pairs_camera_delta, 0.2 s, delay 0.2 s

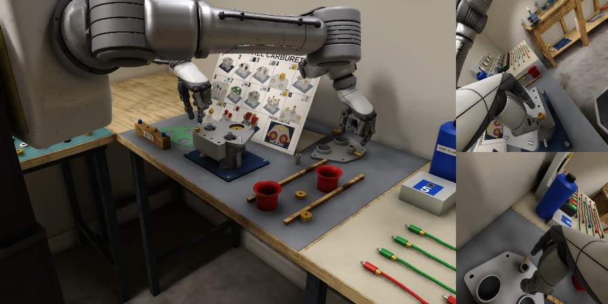R 368 -49 1132, -7 80 60, 65 49 -58, 35, tips 13 15 134, 16 86 136, 6 47 80, -11 43 71. L -92 -102 1091, 7 91 41, -68 -26 68, 11, tips 15 -31 134, 17 -71 135, 7 -47 74, -11 -45 67. Base. Camera 537, -2 -89 -45

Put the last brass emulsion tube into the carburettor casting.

R: position x=-1 y=-1 z=-1 rotation rx=+0.0 ry=+0.0 rz=+0.0 grip=+1 thumb thumb_x=+0 thumb_y=+0 thumb_z=+0 index index_x=+0 index_y=+0 index_z=+0 middle middle_x=+0 middle_y=+0 middle_z=-1 ring ring_x=+0 ring_y=+0 ring_z=+0 | L: position x=-60 y=-36 z=+41 rotation rx=-0.4 ry=-14.5 rz=-7.2 grip=-1 thumb thumb_x=+0 thumb_y=+0 thumb_z=+0 index index_x=+0 index_y=+0 index_z=+0 middle middle_x=+0 middle_y=+0 middle_z=+6 ring ring_x=+0 ring_y=+1 ring_z=+3 | base forward=+0 left=+0 turn_left=+0.0
